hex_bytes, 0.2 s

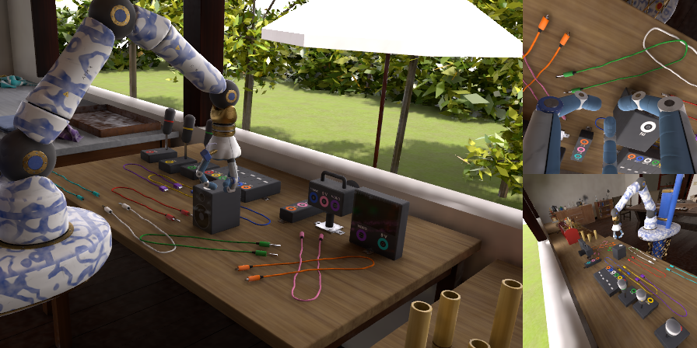R -82 456 1271, 0 100 0, -58 0 81, 27, tips 0 -22 133, 19 11 133, -19 11 133. Base. Camera 1376, 1 31 95, 100 -5 0

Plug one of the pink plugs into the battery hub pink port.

800800800800800800CEC8008008008008008008008008009E286688A
